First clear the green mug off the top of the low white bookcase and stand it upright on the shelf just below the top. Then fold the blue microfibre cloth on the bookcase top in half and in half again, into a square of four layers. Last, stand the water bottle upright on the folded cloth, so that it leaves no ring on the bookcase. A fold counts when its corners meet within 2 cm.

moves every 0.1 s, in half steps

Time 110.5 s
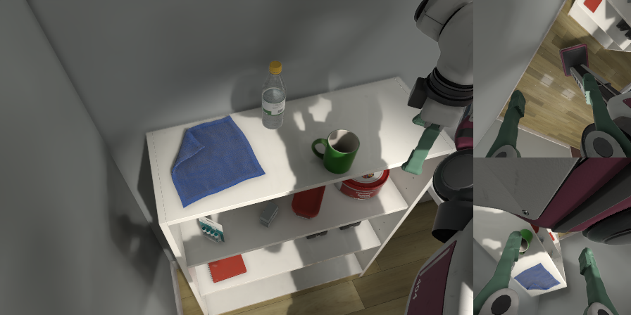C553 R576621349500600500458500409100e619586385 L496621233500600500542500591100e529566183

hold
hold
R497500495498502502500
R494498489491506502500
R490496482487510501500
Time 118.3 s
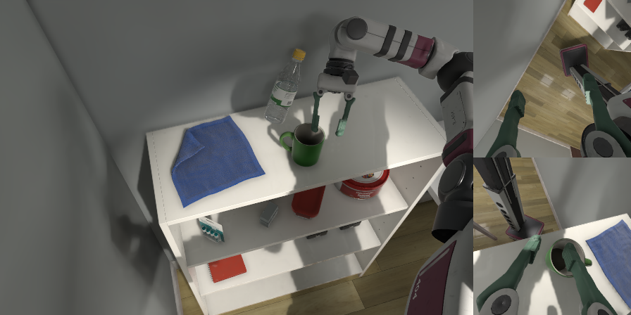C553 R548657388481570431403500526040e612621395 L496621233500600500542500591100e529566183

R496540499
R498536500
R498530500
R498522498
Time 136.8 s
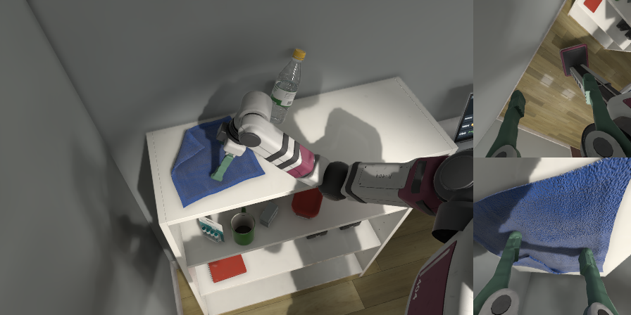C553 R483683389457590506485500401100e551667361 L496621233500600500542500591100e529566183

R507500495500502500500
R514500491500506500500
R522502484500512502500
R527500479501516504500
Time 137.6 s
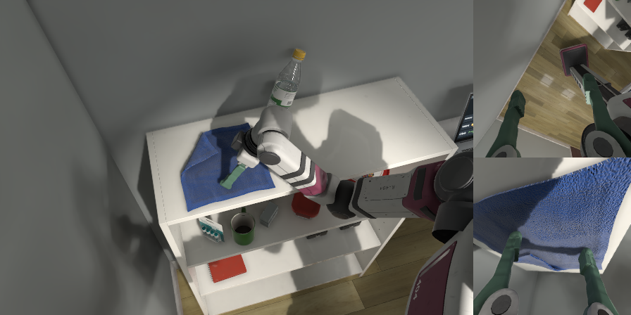C553 R491682383453587514471500404100e556675353 L496621233500600500542500591100e529566183

R498480500505502507500
R493468503506502509500
R491462502506502511500
R492462500506502511500
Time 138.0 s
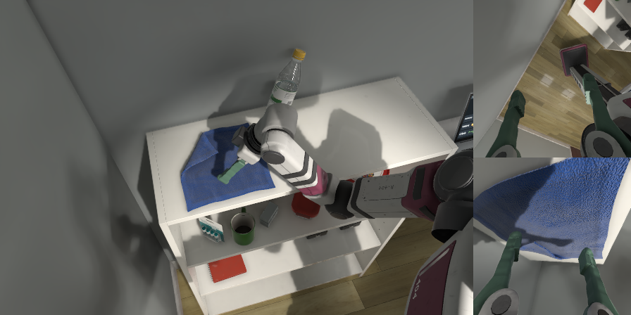C553 R489675383447583519469502405100e555674353 L496621233500600500542500591100e529566183

R494470501506502509500
R496480501
R498490502502500502500
hold
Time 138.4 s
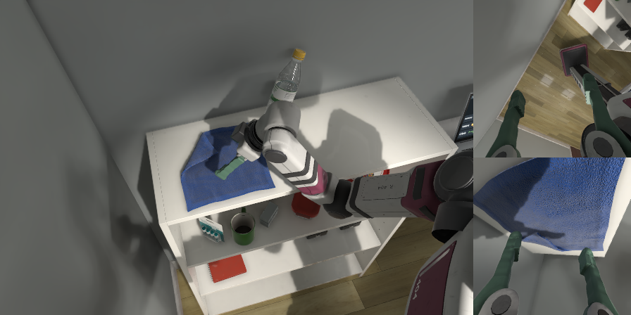C553 R489671383445580521468503405100e554673353 L496621233500600500542500591100e529566183

hold
hold
R500500502498502500492
R497500505496506499483
R492500511494512499500
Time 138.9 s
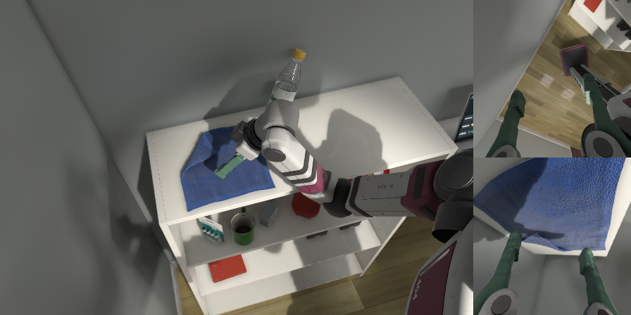C553 R488671384446581522465501406099e554673353 L496621233500600500542500591100e529566183

R487500514493518496474
R484500517491524496500
R484500519487530495475
R481500521487532495500
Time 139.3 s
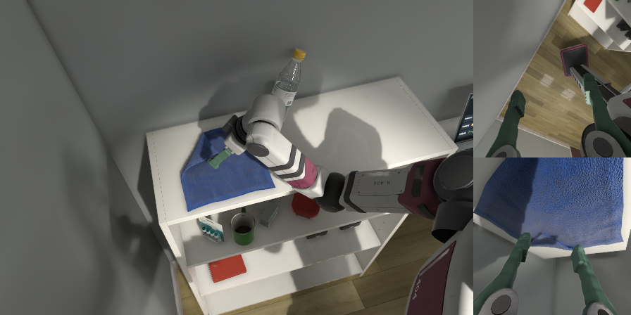C553 R485671388453585524447495415067e549669355 L496621233500600500542500591100e529566183

R481500521487532495484
R484500519487532495500
R486500520487532495487
R486500518487532493500
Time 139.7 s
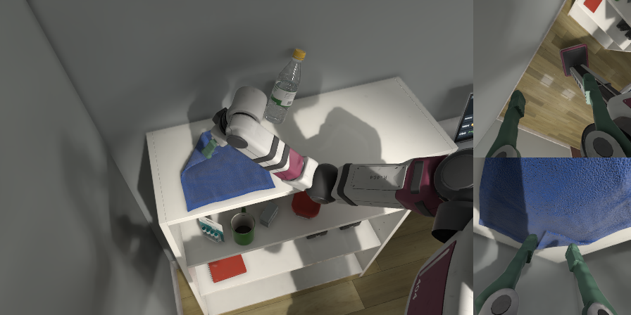C553 R481671392463589525428490432048e543662356 L496621233500600500542500591100e529566183

R489500516487534493487
R489498514487534495500
R491498514487532495490
R491496513487532493500
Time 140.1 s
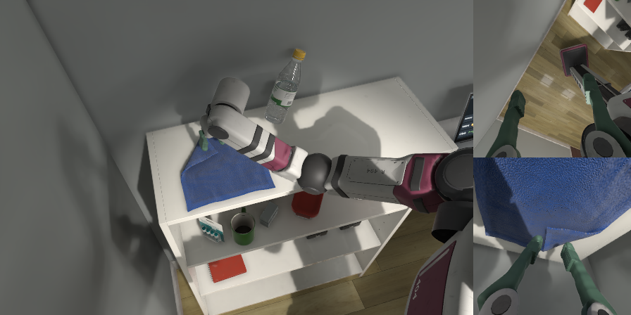C553 R478671396474594524412487453033e538655358 L496621233500600500542500591100e529566183

R494496511487532493500
R496496509487532493500
R498496508487534493500
R499494506489534494500
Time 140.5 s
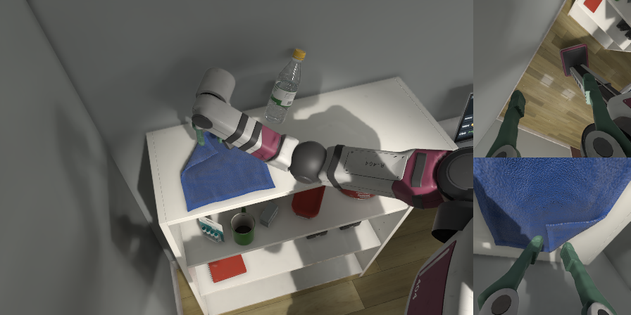C553 R478671398485597519403489479033e533646359 L496621233500600500542500591100e529566183

R501494504489532494500
R504494503487532493500
R505496503487532493500
R508496502489532494500
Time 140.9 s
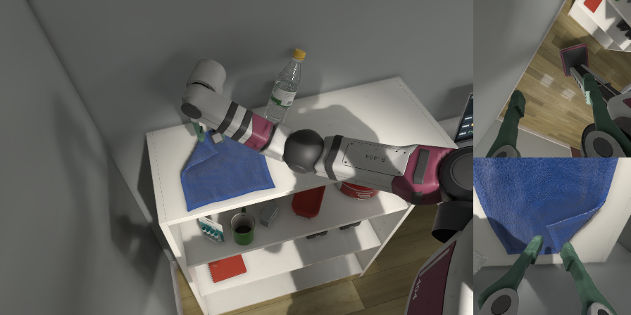C553 R478670398493599514400493501033e530637360 L496621233500600500542500591100e529566183

R509496498489530494500
R509498498489526494500
R508500500493520494500
R506500499495514497500
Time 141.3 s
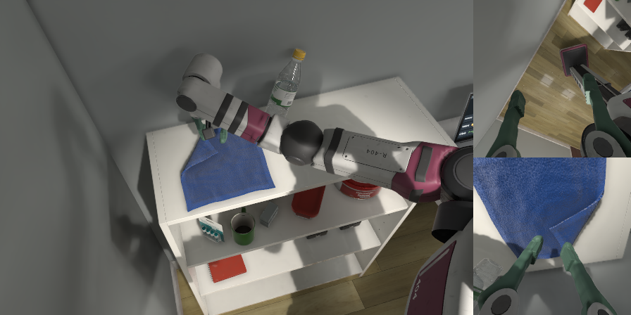C553 R480669398500600507402499521033e528631361 L496621233500600500542500591100e529566183

R502498498496508497500
R502500498
hold
hold
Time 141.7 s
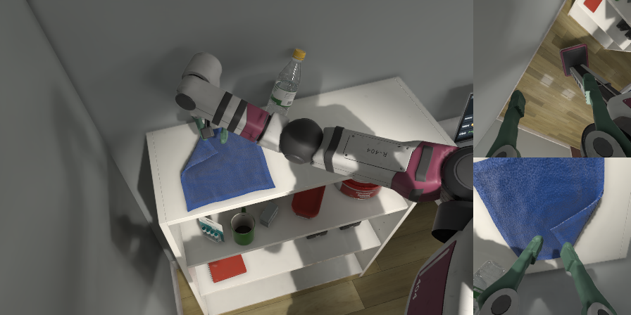C553 R480669398502600505403500525033e528630360 L496621233500600500542500591100e529566183

hold
R500506500502500500500
R500512500504500499500
R502522500507500497500
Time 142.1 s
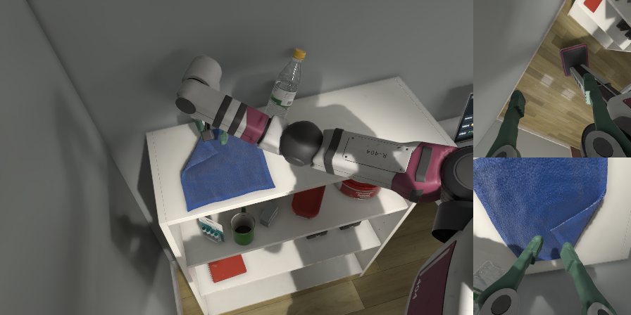C553 R480671398502600507403500525033e528631360 L496621233500600500542500591100e529566183

R502532498511500498500
R500536498511500498500
R500536500509500498500
R502528500506500499500
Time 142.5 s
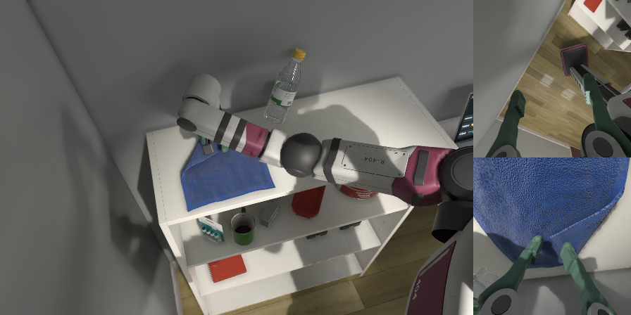C553 R481679398504599514403500525033e529637358 L496621233500600500542500591100e529566183

R502520500
R502514500
R500508500500500500491
R496504501
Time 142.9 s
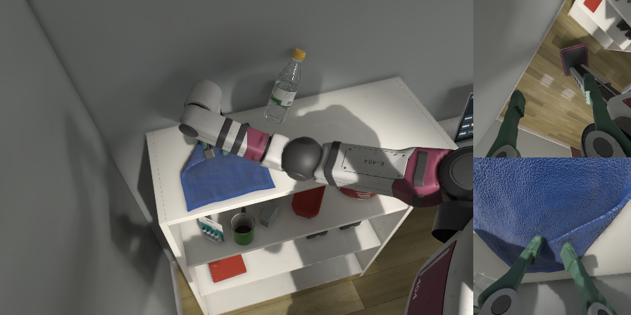C553 R481682398504599515403500525033e529640357 L496621233500600500542500591100e529566183

R492500500500500500483
R491498502
R491500502500500500484
R491500502
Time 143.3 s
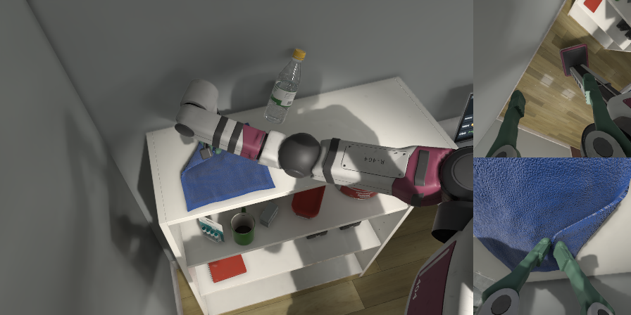C553 R479682398504599515403500525008e528636356 L496621233500600500542500591100e529566183

R491500502500500500495
R491498502
R491498502
hold
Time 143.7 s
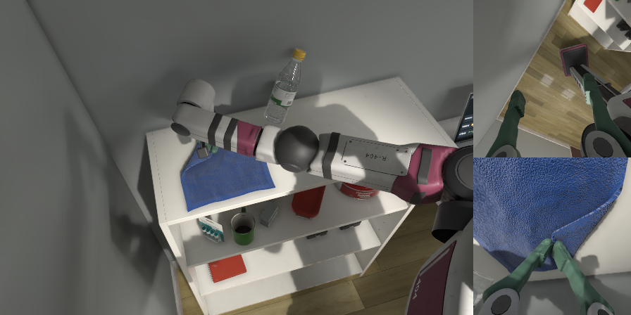C553 R477681398504599515403500525001e525629355 L496621233500600500542500591100e529566183

hold
hold
hold
R498496502500500502500
R494490501497498505500
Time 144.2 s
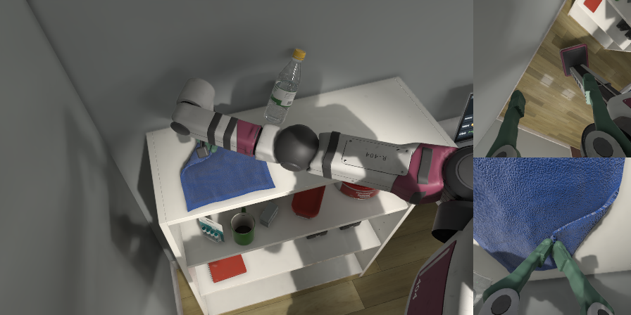C553 R477681399503599515403500525001e525628355 L496621233500600500542500591100e529566183

R485482501494494511500
R481476502493490515500
R476472505495488515500
R478472508497488514500
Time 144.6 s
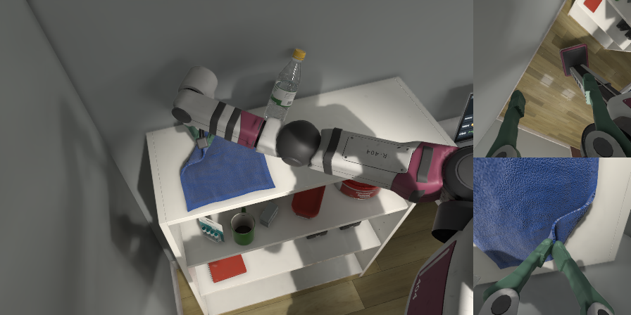C553 R472675399492599510402490518001e526628358 L496621233500600500542500591100e529566183

R480476506500492512500
R485484505500494508500
hold
R498498502
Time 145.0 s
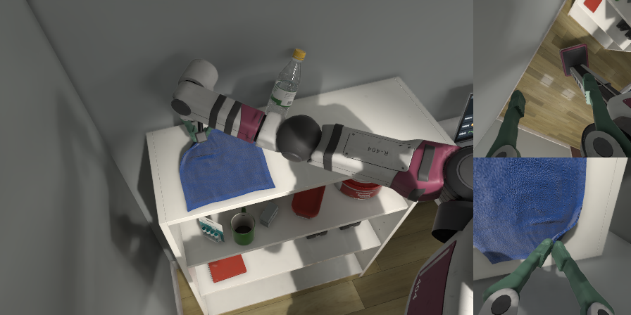C553 R470673400486599510402485514001e526625358 L496621233500600500542500591100e529566183

hold
hold
hold
hold
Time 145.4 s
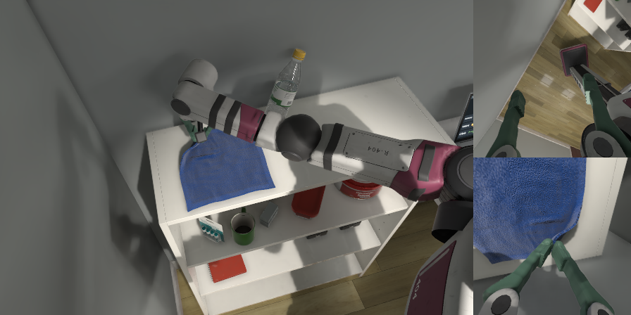C553 R470673400486599510402485514001e526624358 L496621233500600500542500591100e529566183

hold
hold
hold
hold
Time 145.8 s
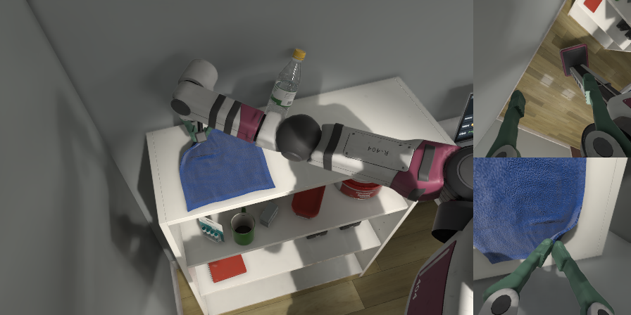C553 R470673400486599510402485514001e526625358 L496621233500600500542500591100e529566183

hold
hold
hold
hold
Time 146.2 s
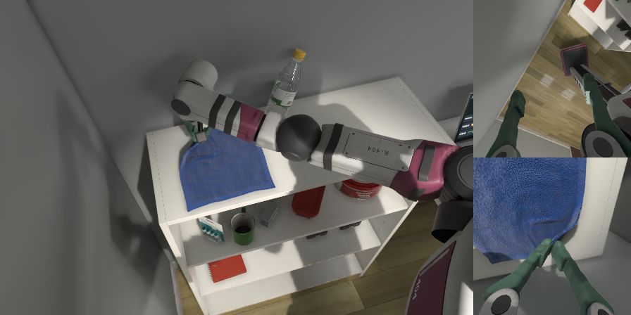C553 R470673400486599510402485514001e526625358 L496621233500600500542500591100e529566183

hold
hold
hold
hold
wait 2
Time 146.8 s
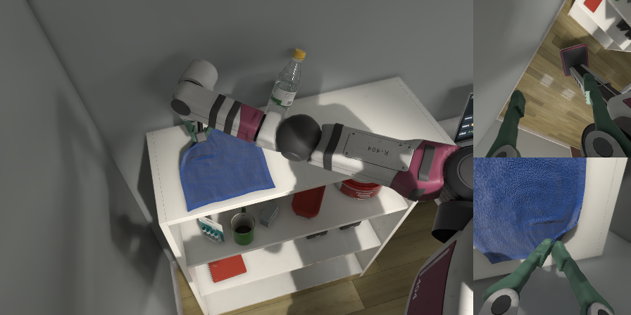C553 R470673400486599510402485514001e526625358 L496621233500600500542500591100e529566183

hold
hold
hold
hold
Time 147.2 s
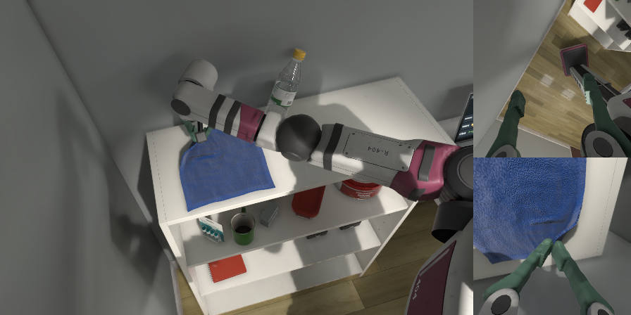C553 R470673400486599510402485514001e526624358 L496621233500600500542500591100e529566183

hold
hold
hold
hold
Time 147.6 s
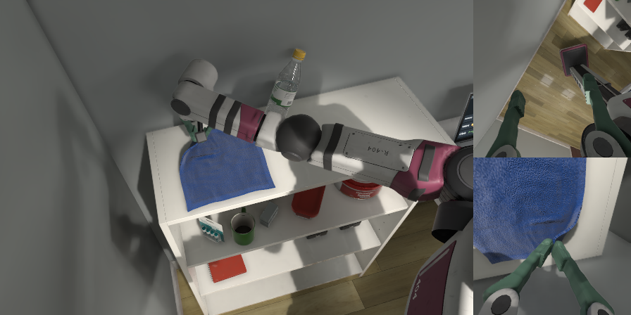C553 R470673400486599510402485514001e526625358 L496621233500600500542500591100e529566183

hold
hold
hold
hold
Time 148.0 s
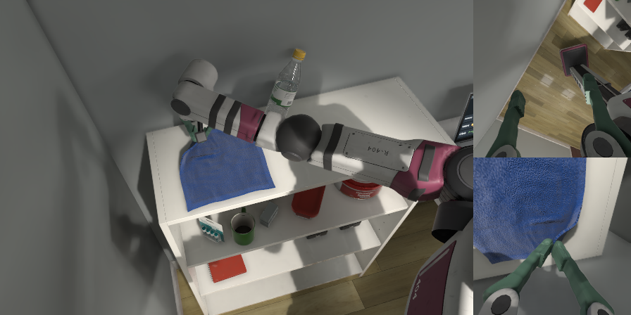C553 R470673400486599510402485514001e526625358 L496621233500600500542500591100e529566183

hold
hold
hold
hold
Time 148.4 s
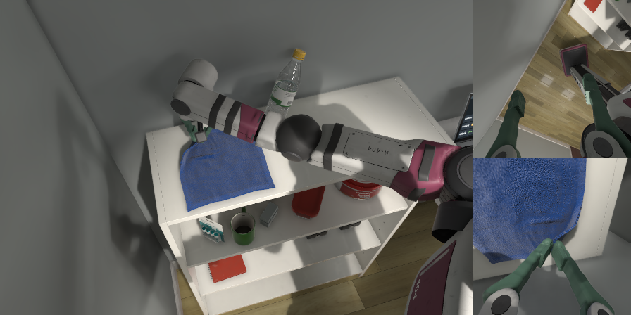C553 R470673400486599510402485514001e526625358 L496621233500600500542500591100e529566183

hold
hold
hold
hold
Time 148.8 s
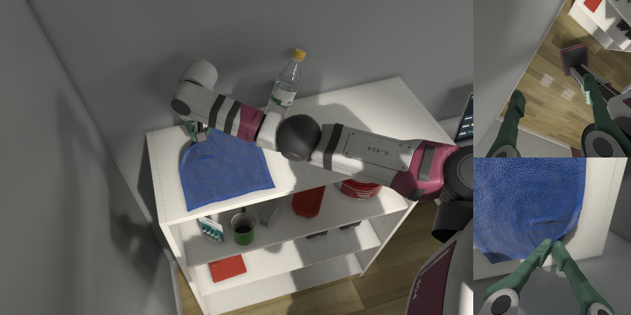C553 R470673400486599510402485514001e526625358 L496621233500600500542500591100e529566183

hold
hold
hold
hold
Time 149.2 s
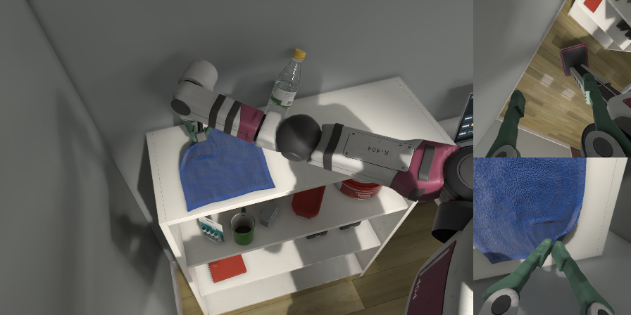C553 R470673400486599510402485514001e526625358 L496621233500600500542500591100e529566183

hold
hold
hold
R493498503504498503500
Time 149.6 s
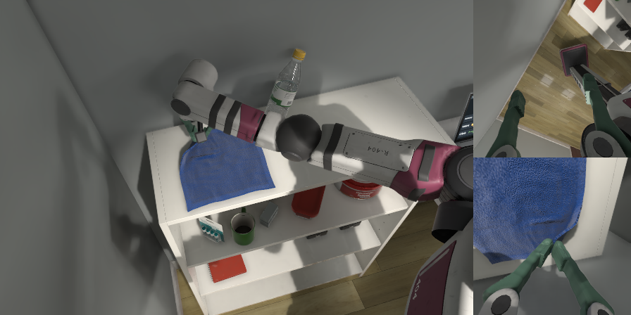C553 R469673400486599510402485514001e526625358 L496621233500600500542500591100e529566183

R487496505505496507500
R475498511508492512500
R464502517513488517500
R456504517518486520500
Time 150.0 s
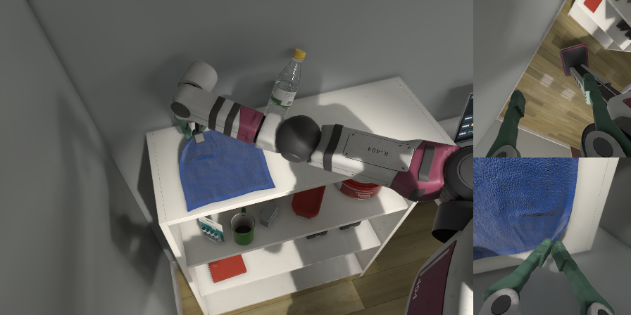C553 R463673403476596516403474505001e526625358 L496621233500600500542500591100e529566183

R453510519520484521500
R453518519523482519500
R458524518525482517500
R467524514525484515500
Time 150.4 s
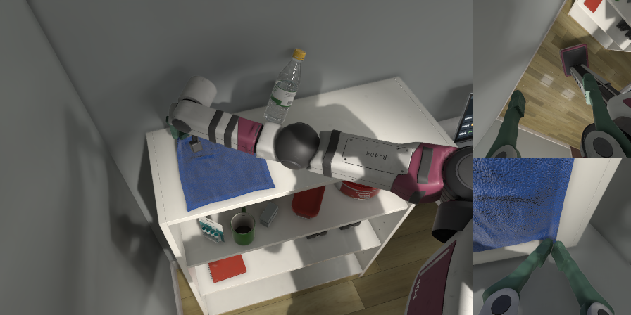C553 R454677407461587528408463487001e525628356 L496621233500600500542500591100e529566183

R474524509522486511500
R482518507515490507500
R489510504509494504500
R496506501505496503500
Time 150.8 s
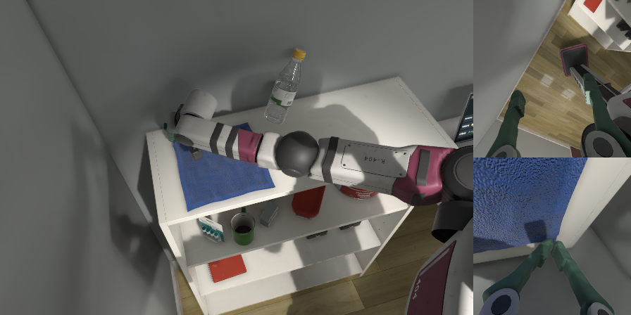C553 R450680408454582534411460477001e526632354 L496621233500600500542500591100e529566183

hold
hold
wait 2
R500500500
hold
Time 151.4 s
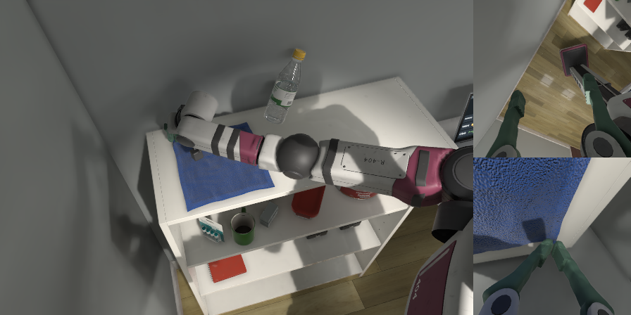C553 R450680408454582534411460477001e526634355 L496621233500600500542500591100e529566183

hold
R500498500500500500514
hold
hold
hold
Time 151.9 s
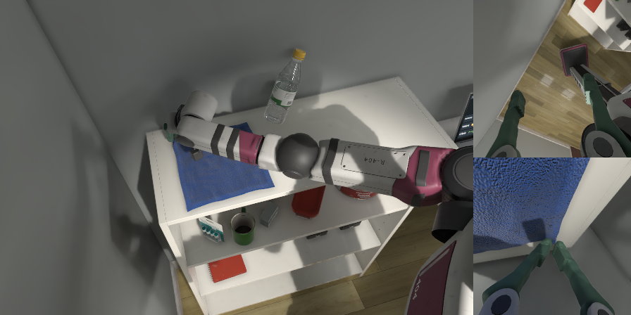C553 R450680408454582534411460477007e526634355 L496621233500600500542500591100e529566183

R500500500
hold
R500500500500500500510
hold
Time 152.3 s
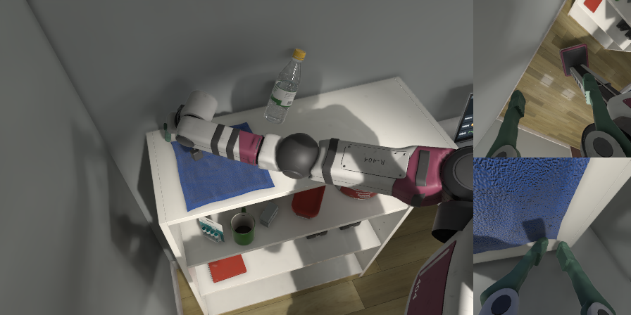C553 R450680408454582534411460477016e526634355 L496621233500600500542500591100e529566183

hold
hold
hold
R500494502
R498484502
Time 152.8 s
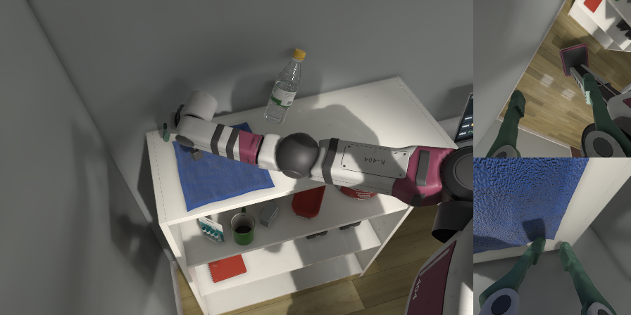C553 R450680408454582534411460477025e526633355 L496621233500600500542500591100e529566183

R497470504502500500500
R497460504
R495454503502502500500
R495454503504502501500
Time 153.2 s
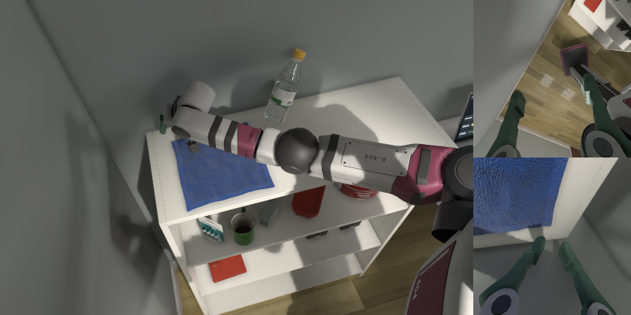C553 R449671409454581535411460477025e525629355 L496621233500600500542500591100e529566183

R497466504
R497480504
R500490502
hold
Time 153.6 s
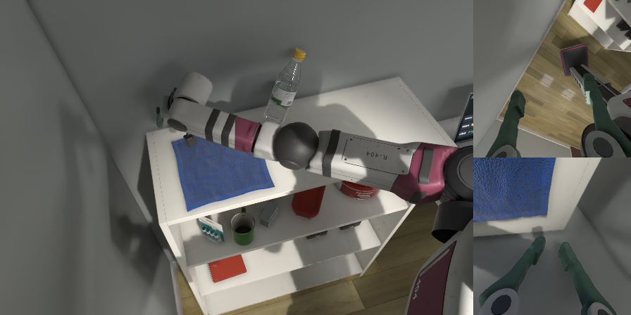C553 R449666409454581536411460476025e524626355 L496621233500600500542500591100e529566183

hold
hold
R499500496502496498503
R500500492502492498500
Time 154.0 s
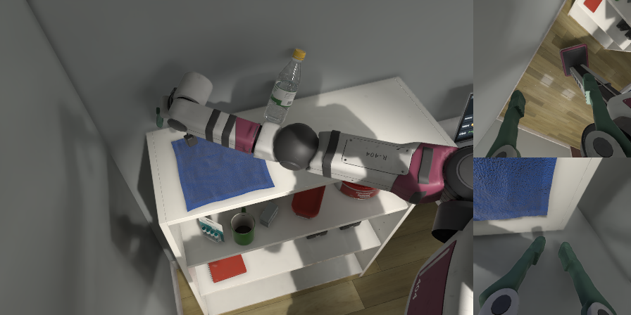C553 R449666409454581536411461475025e525627355 L496621233500600500542500591100e529566183

R499500485503488496500
R500502482503482495505
R499502473504476493500
R499502467504472493500
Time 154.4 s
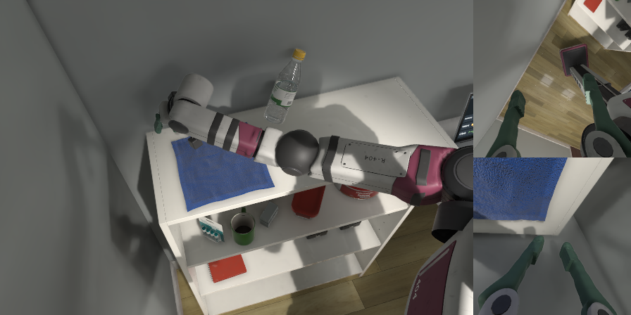C553 R448666404452582531415465460030e526632355 L496621233500600500542500591100e529566183

R499500463506468493500
R502500462506466493504
R504502462506466493500
R506500462506468493500
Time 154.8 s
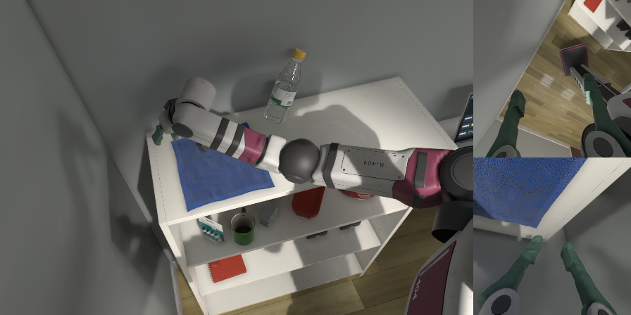C553 R449667396450583523426472438034e527638355 L496621233500600500542500591100e529566183

R506500460506468493500
R508500461507466493503
R508502461507466495500
R510502461507466495500
